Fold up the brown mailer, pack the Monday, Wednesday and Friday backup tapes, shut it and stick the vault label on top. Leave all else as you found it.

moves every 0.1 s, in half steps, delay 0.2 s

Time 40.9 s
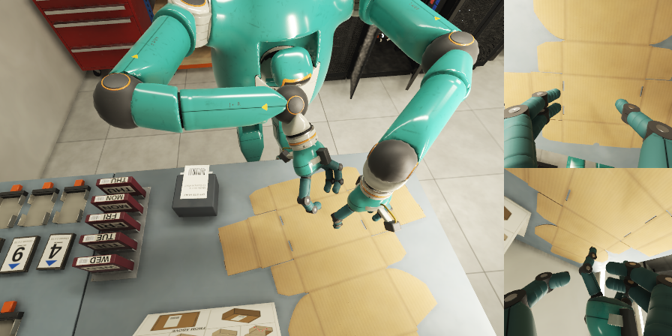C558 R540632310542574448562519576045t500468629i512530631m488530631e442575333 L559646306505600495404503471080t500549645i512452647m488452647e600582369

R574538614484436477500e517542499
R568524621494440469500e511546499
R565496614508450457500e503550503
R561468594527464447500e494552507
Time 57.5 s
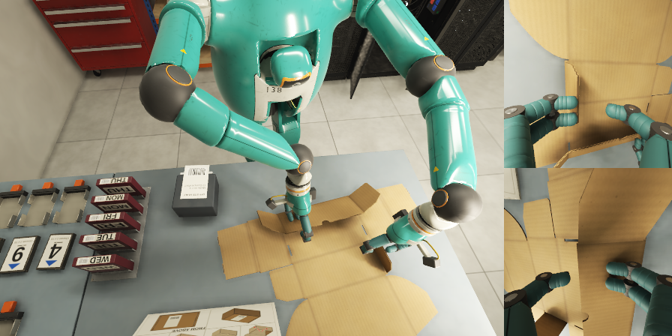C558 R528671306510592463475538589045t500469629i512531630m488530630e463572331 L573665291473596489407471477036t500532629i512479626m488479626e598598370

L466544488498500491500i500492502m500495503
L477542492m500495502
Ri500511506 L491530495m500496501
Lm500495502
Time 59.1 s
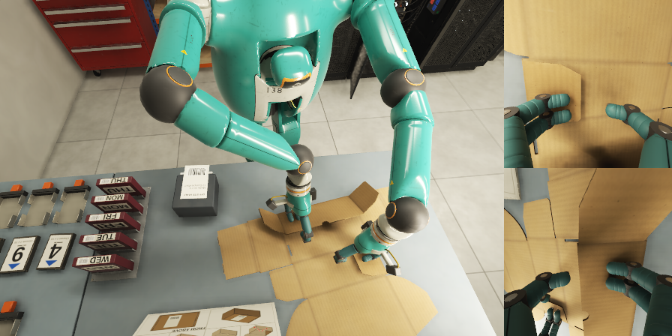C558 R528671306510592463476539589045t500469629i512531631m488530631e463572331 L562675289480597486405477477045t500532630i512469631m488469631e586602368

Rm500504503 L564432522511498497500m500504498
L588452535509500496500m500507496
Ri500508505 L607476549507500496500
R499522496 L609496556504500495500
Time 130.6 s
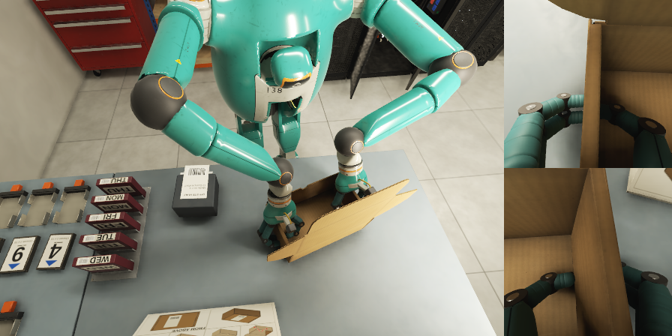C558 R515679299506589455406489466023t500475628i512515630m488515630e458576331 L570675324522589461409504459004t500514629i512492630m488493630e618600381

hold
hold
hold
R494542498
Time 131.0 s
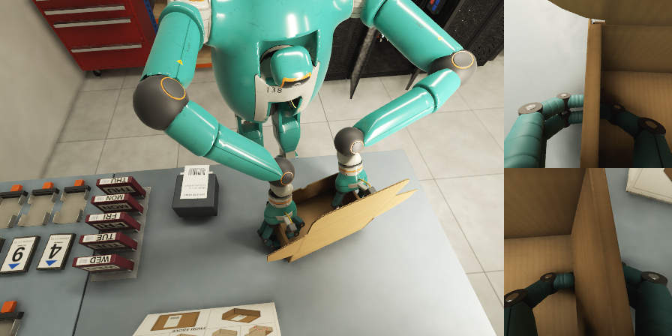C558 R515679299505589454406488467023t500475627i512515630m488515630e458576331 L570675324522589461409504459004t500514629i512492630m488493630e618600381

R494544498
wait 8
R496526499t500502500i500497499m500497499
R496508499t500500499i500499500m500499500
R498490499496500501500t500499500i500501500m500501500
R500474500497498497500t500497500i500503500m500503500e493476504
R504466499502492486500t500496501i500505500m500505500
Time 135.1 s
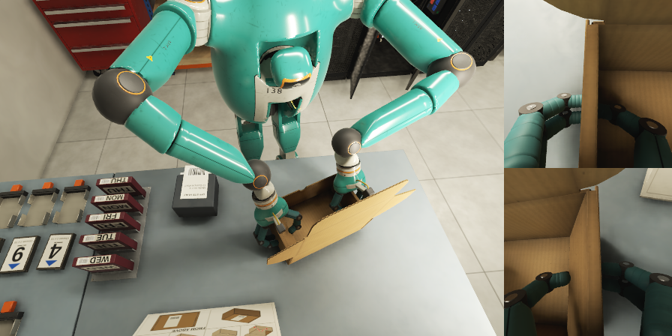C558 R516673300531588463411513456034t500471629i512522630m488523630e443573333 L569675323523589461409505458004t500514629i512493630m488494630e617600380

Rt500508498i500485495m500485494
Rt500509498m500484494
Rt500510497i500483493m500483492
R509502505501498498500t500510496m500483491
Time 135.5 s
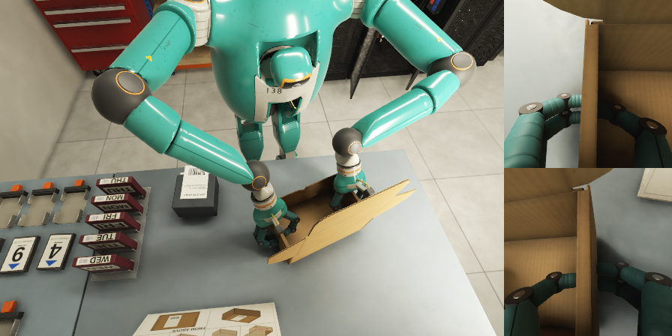C558 R515674300530588463411512456019t500482626i512517629m488518629e443573333 L569675324523589461409505459004t500514629i512493630m488494630e618600381

R510502501504492493500i500483491m500483491
R509502496508486488500
R507500496506486485500
R505500497506490485500
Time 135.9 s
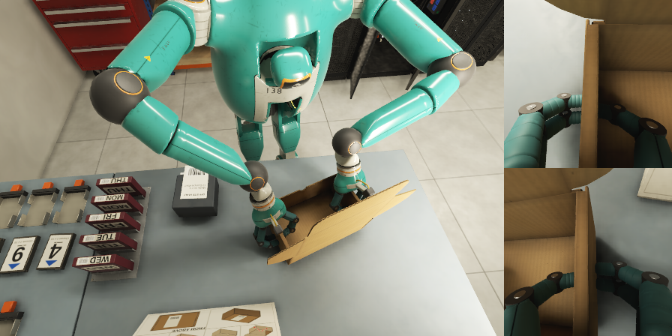C558 R515674299533588465412515455017t500482627i512516630m488516630e441573333 L569675324523589461409505458004t500514629i512493630m488494630e617600381

R501502498509490484500e495490503
R499500496507490483500
R497502497507490483500t500514494i500484493m500484492
R495502496507492483500
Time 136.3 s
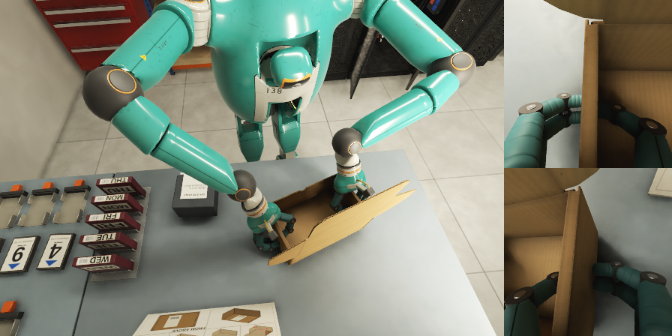C558 R514674299544585472418526449014t500482628i512513629m488513629e439572334 L569675324523589461409505458004t500514629i512493630m488494630e617600381

R496500493506494485500t500516492
R495502495506494487500
Rt500518489m500487494
R495504495502496494500
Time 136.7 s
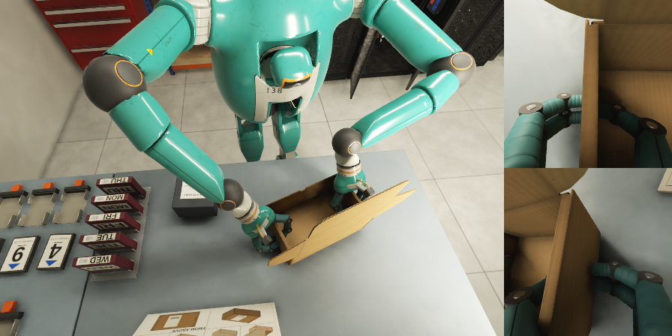C558 R514673298555581479424537446014t500480631i512511629m488511629e444566333 L569675324523589461409505458004t500514629i512493630m488494630e617600381

hold
hold
R501504496497502503500
R507504498492506512500t500515490i500489494m500490496e437546501
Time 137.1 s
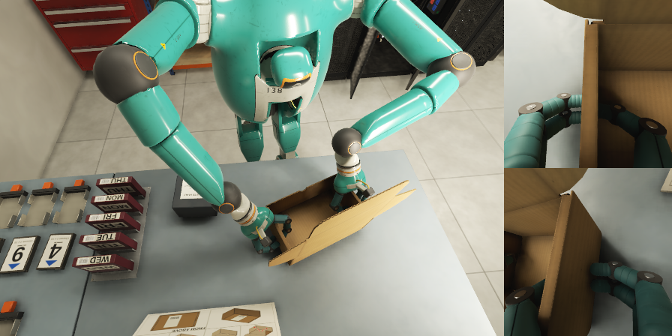C558 R514673298556581481426538445013t500480631i512511629m488510628e449563333 L569675324523589461409505458004t500514629i512493630m488494630e617600380

R507502498491508518500t500510493i500493496m500494498e432562504
R505500497488512520500t500504496i500495497m500496499
R505498497487514523500t500501499i500497499m500498501
R505498497487514523500t500500499i500498499m500499501
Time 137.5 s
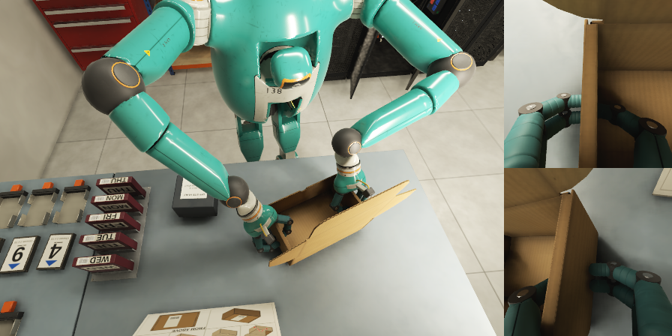C558 R514674298546585475420528447008t500484629i512509629m488509628e440570333 L569675324523589462409506458004t500514629i512492630m488493630e617600380

R505498497488512521500t500499500m500500501
R503500497491512518500t500502500i500497499m500498500
R503500497495508511500
R503498497497502503500t500502501i500497500
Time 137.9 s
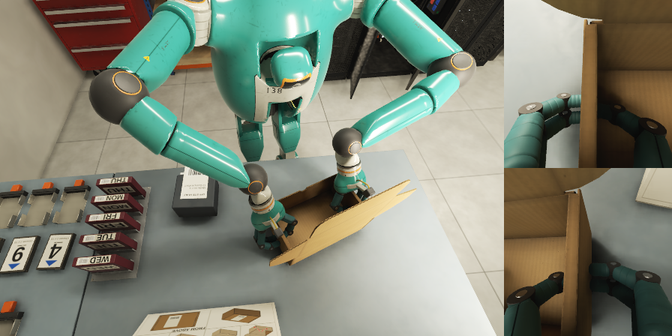C558 R514673298528589463412509454008t500484628i512509629m488509629e442574333 L569675324523589461409505458004t500514629i512492630m488493630e617600381

Rm500497500
R503500497
Rt500502499i500496498m500497499
Rt500508496i500492495m500493496
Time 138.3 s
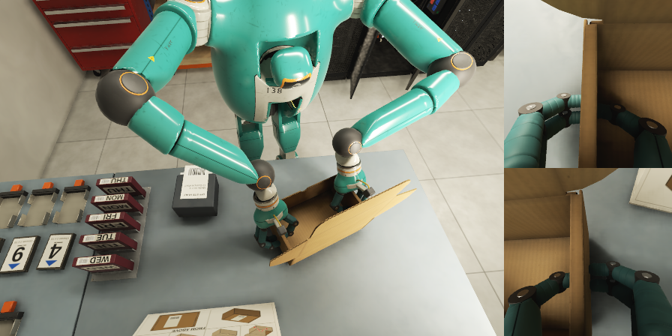C558 R513673298523589460410504456007t500485629i512508630m488508630e444574332 L569675324523589461409505458004t500514629i512492631m488493630e617600381

R503500497501500498500t500514492i500487492m500488493
R503500497504498495500t500515490i500486491m500487492
R503500497505496491500t500516490i500485491m500485492
R503500497505494489500
R502500499506492485500
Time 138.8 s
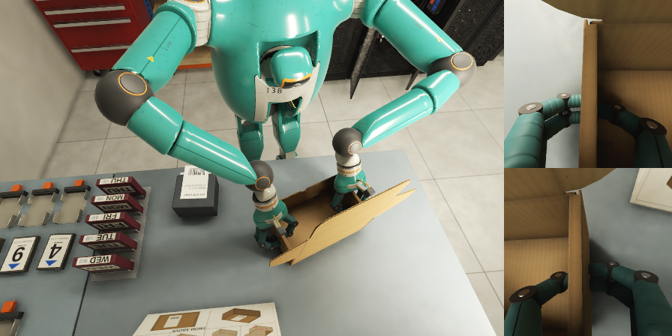C558 R513673297525589461411506456005t500486629i512507629m488508630e443574333 L569675324523589461409505458004t500514629i512492631m488493630e617600381

R502500499507490483500
R502500499509490484500
R502500499509492484500e491490504
R502498499507492483500
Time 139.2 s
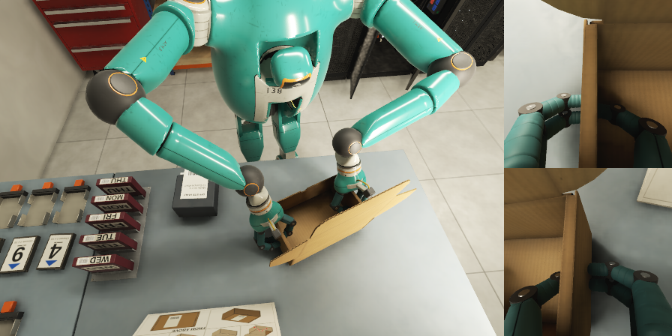C558 R513673297535587467414516451005t500485630i512507630m488507630e439574333 L569675324523589461409505458004t500514629i512492630m488493630e617600381

R502498499506492485500
R502500499506494487500t500518486
hold
R502498499501498496500
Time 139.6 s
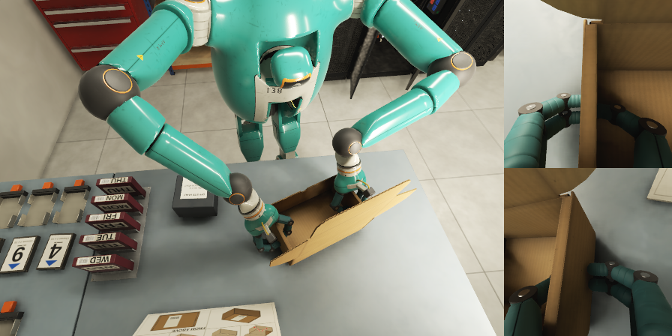C558 R513673297546585473420527447006t500484631i512507630m488507630e437572334 L569675324523589461409505458004t500514629i512492631m488493630e617600381

hold
R502500499
R502502501501500498500t500518486i500486492m500486492
R502504501497504510500t500515489i500489494m500489494
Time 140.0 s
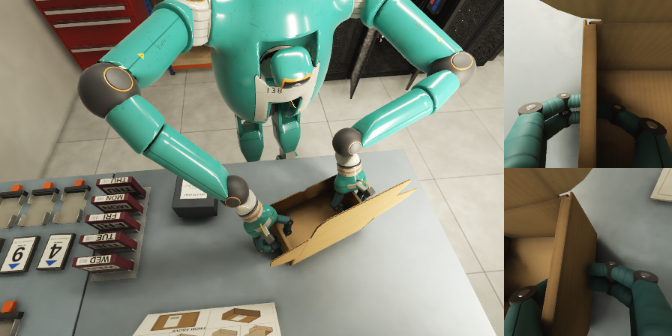C558 R514673297548584475421529446007t500484632i512507630m488508630e437571334 L569675324523589461409505458004t500514629i512492631m488493630e617600381

R504504499492510521500t500513490i500490495m500491495
R507506498486516529500t500511492i500492496m500492496
R507508498483518532500t500509493i500493497m500493497
R505512497487514523500t500508495
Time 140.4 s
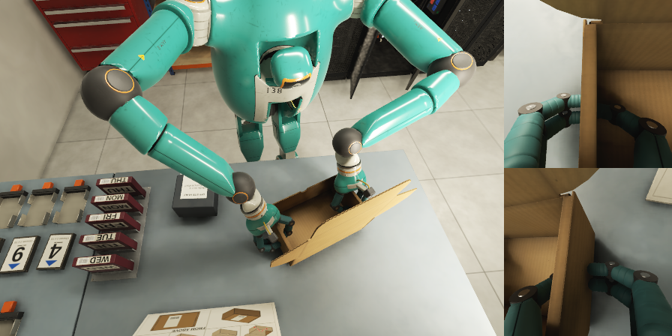C558 R514673297540587470417521449006t500484631i512507630m488507630e438573334 L569675324523589461409505458004t500514629i512492631m488493630e617600381

R505518497494508513500t500507496i500494497m500494497
R503524497498504508500t500506498m500494498
R503532497498504506500t500505498i500494498m500495498
R502536499498504508500t500504499m500494498
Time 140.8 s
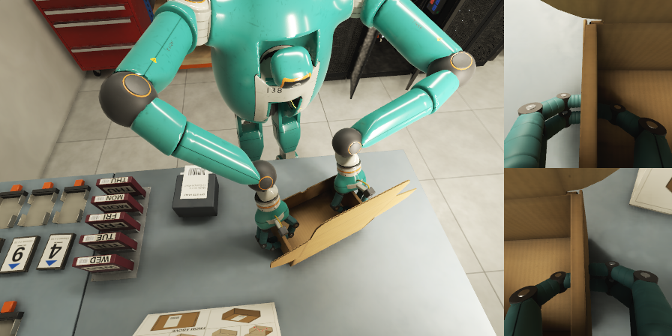C558 R514674297521589459410501457004t500486628i512507630m488507630e445575332 L569675324524589461410506458004t500514629i512492631m488493630e617600381

R502534501498504508500t500505498
R502536501i500495498
hold
hold
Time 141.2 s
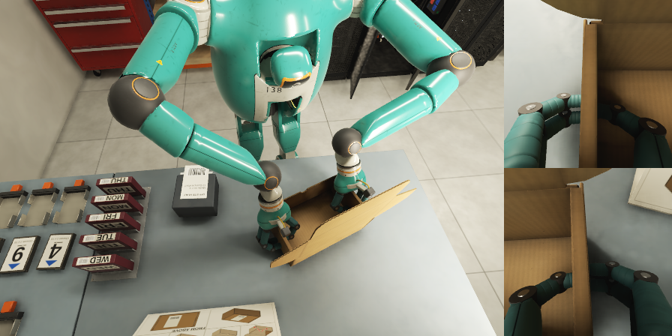C558 R514676296517589457409497458005t500486628i512507629m488507630e448576332 L569675324524589461410506458004t500514629i512492631m488493630e617600381

R502520501496502505500t500504499i500496499m500496499 L503512503t500490494i500509495m500508496
R502508501t500501500i500498500m500498500 L503504503t500497498i500503498m500503498
R502502501t500499500i500501500m500501500 L503500503t500501500i500499500m500499500
R502500501t500498500i500502500m500502500 L504496501t500502500i500498500m500498500
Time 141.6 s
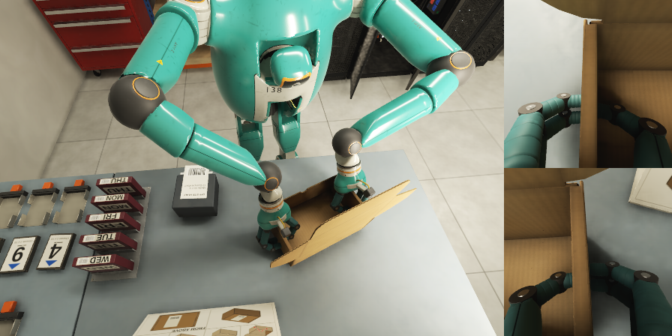C558 R514676297517589458409497458005t500486628i512508630m488508630e448576332 L569675324523589462410506458004t500514629i512492631m488493630e617600381

R502498501t500497499i500503499m500503499 L504494501t500503500i500497500m500497500
R502492501498502501500t500496500i500504499m500504499 L502490501t500504500i500496500m500496500
R499476502503500497500t500488501i500514500m500514500e495474505 L498476501498502506500t500512501i500486500m500486500
R498456506508496494500t500483504i500521502m500521502 L491458504501502511500t500517501i500481500m500478500
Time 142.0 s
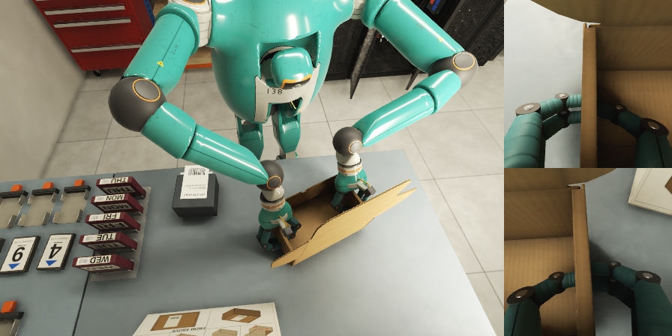C558 R514675297516589457409496459009t500484628i512510630m488510630e448576331 L570674324524589461409506458009t500517630i512490631m488491630e618600381

R498434508513494491500t500482510i500527513m500527513 L486438504501502517500t500517507i500474510m500473511
R495422511518492488500t500473516i500528516m500528516 L486424504500502521500t500521514i500472515m500471516
R484420512516494488500t500471513i500528513m500528512 L498420506500504523500t500525513i500471513m500471513
R467426514512496489500t500472507i500528505m500527505 L518428511502506523500t500529508i500477506m500477506
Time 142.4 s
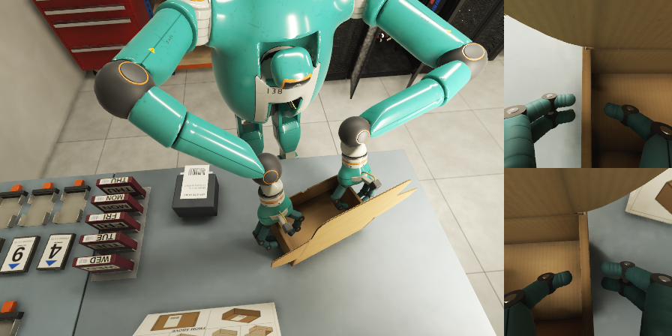C558 R515665298520590461410502457044t500468632i512529634m488529634e445568333 L568665324517590460409499460043t500532632i512472633m488472633e622595382

R434450513504502493500t500480502i500517502m500517502e426464535 L558456514500506523500t500519503i500484502m500484502
R406470511496508499500t500490500i500512500m500512500 L593484518496506522500i500489500m500490500e583476596
R393482511493512502500 L611500521496508520500t500503500i500494500
R389480510491512502500 L615496520497508518500
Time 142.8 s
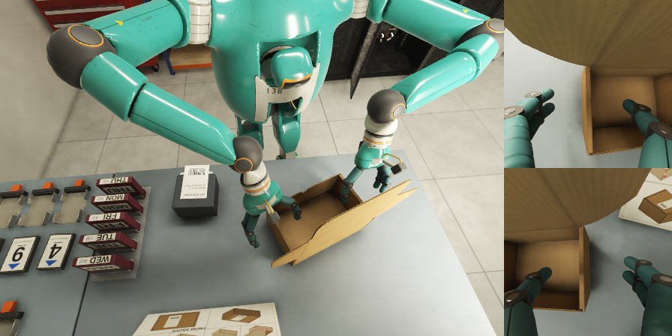C558 R507649300528591469412512455111t500434646i512563647m488562647e430557339 L572649326500591459408483463105t500563646i512441647m488441647e633587392

R387484512491512502500 L613500519497506518500
R387484512491512502500m500501500 L608500514497506518500m500499500
R389482510493512502500 L590502490498506516500
R391482511493512502500 L567504463500506515500
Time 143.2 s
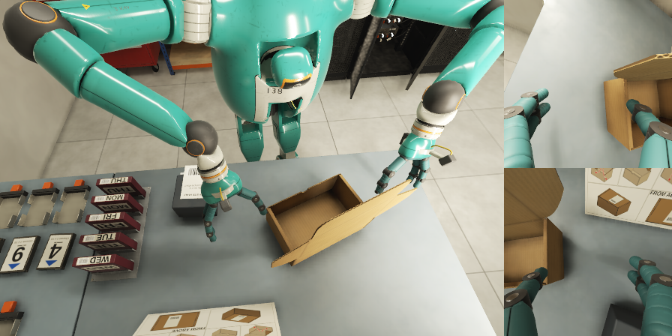C558 R483644302525588460408509462119t500431645i512568647m488567647e410555352 L595648331485589456410469469113t500566646i512435647m488436646e647582415

R390482508491512502500 L537506450501504511500
R390482508491512502500 L515506454502502507500
R391482511491512502500 L504502472
R391480511491512502500
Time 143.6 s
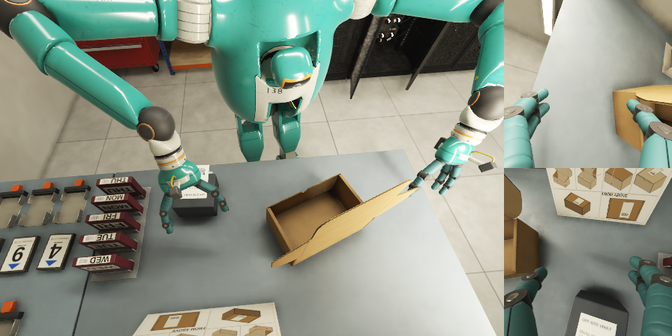C558 R459640304520586453405506470120t500431645i512568647m488568647e392557371 L610648325474586456413459472114t500566645i512435647m488435646e649583419

R391480511491512502500e464522598
R392480509491512502500e471526596
R392482509492512500500e479526590
R392480509491512502500e487522584
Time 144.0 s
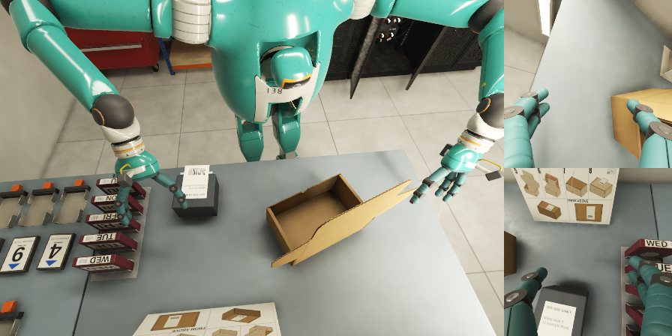C558 R435635307515582445402503478120t500431645i512568647m488568647e382561393 L611648321472586457413458472114t500566645i512435647m488435646e648584417

R393480509491512502500e493518575
R398482509493510502500e497516563
R419484506494508500500
R443490505496506501500
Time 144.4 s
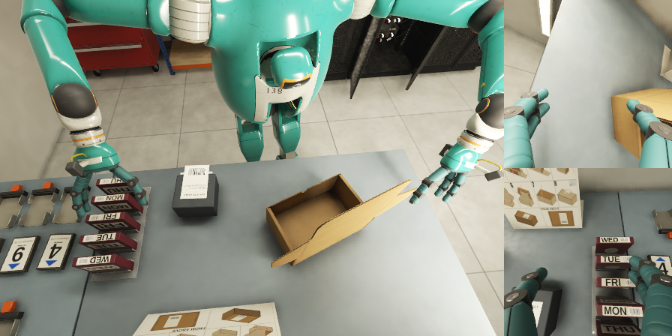C558 R411631309509579439401501487120t500431645i512568647m488568647e379566411 L610648321472586457413458472114t500566645i512435647m488435646e648585416

R470498504498504501500
hold
R500500500
hold
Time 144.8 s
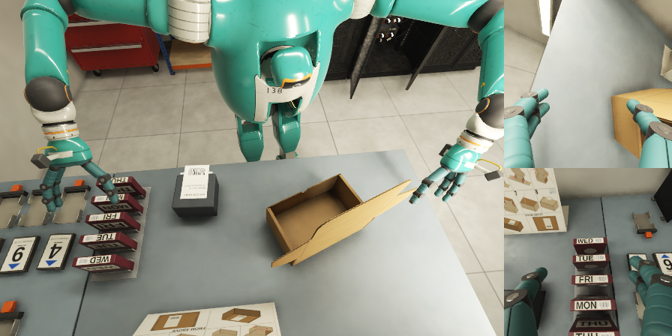C558 R398628310506576436400501491120t500431645i512568647m488568647e379567418 L610648321473586457413458472114t500566645i512435647m488435646e648584417

hold
hold
R500500500
R501496498
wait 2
R498516514502500501500
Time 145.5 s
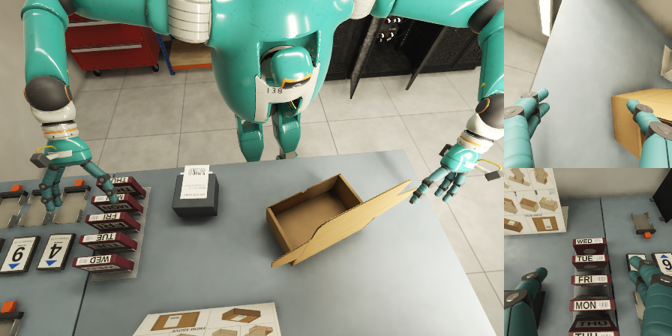C558 R398628310506576435400500492120t500431645i512568647m488568647e379567418 L611648321473586457413458472114t500566645i512435647m488435646e648584417

R496536528504500501500
R495552540506500500500e504480514
R496560545506500500500e508468508
R496562545506500500500e507472504
